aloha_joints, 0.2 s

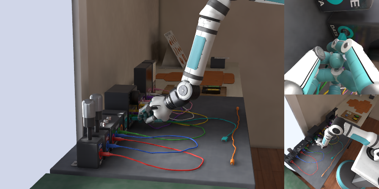R joints -13 71 94 43 -42 50, 732 33 33, 76 -30 -58, -9 -93 37, 16, tips 0 17 121, 4 -7 143, 2 10 144, 16 -12 100, 23 8 77. Torso joints 813. Base. Camera 407 1730 519, 18 -96 -21, -98 -19 0
[-0.220, 1.235, 1.635, 0.749, -0.740, 0.879, 0.10, 0.000, 0.017, 0.121, 0.004, -0.007, 0.143, 0.002, 0.010, 0.144, 0.016, -0.012, 0.100, 0.023, 0.008, 0.077, 0.813, 0.000, 0.000, 0.000]

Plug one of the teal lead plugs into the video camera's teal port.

[-0.221, 1.233, 1.636, 0.750, -0.738, 0.885, 0.15, 0.000, 0.028, 0.101, 0.007, -0.007, 0.144, 0.002, 0.010, 0.144, 0.012, -0.017, 0.093, 0.020, 0.007, 0.094, 0.813, 0.000, 0.000, 0.000]
